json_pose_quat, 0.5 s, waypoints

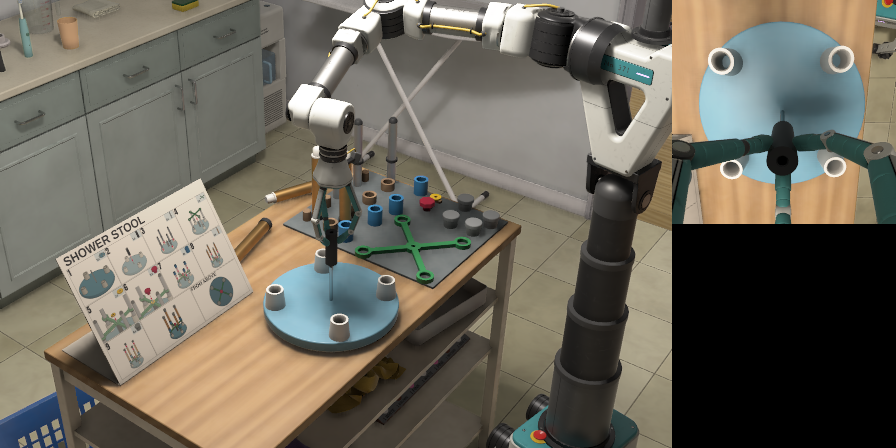R 499 -403 206, 3 1 -100, 34 94 2, 20, tips 0 -18 198, 14 7 198, -15 7 198. Base. Camera 1700 924 1383, -57 -62 -54, -74 67 0
{"arm": {"position": [0.499, -0.403, 0.206], "rotation": [0.013, 0.173, 0.985, 0.009], "gripper": 0.020, "thumb": [0.000, -0.018, 0.198], "index": [0.014, 0.007, 0.198], "middle": [-0.015, 0.007, 0.198]}, "base": [0.000, 0.000, 0.000]}

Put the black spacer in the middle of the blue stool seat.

{"arm": {"position": [0.500, -0.404, 0.139], "gripper": 0.021, "thumb": [-0.001, 0.008, 0.189], "index": [-0.016, -0.012, 0.182], "middle": [0.019, -0.014, 0.180]}}
